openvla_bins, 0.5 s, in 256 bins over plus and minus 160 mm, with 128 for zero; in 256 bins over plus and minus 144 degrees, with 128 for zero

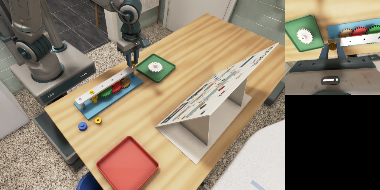R -42 -142 769, -1 62 78, -76 50 -41, 25. Base. Camera 617, 1 -63 -78

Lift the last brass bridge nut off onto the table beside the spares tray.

151 143 121 128 155 162 0 128 128 128
